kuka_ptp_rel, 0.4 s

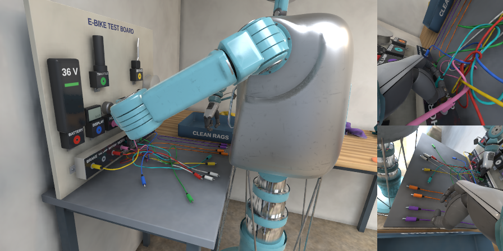R joints 94 63 -122 123 87 -38 -19, 317 -214 88, -18 -13 -97, 25 95 -17, 12, tips 17 28 106, 18 66 108, 6 43 74. L joints 59 34 -72 83 69 -42 -42, 552 111 63, 32 7 -95, -20 98 0, 0, tips 19 -36 105, 19 -57 107, 7 -45 62. Torso joints 336. Base. Camera -46 750 429, 44 -84 -30, -88 -47 4

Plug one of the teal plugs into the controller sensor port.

R: PTP_REL {A1 0.01, A2 0.05, A3 -0.01, A4 0.04, A5 -0.02, A6 0.00, A7 -0.01}
R: GRIP(12.6)
L: PTP_REL {A1 -0.14, A2 0.06, A3 -0.06, A4 0.54, A5 -0.61, A6 -0.03, A7 0.69}
L: SET_thumb({thumb_x -1.3, thumb_y 5.6, thumb_z 4.1})
L: SET_index({index_x -1.9, index_y -5.1, index_z 4.5})
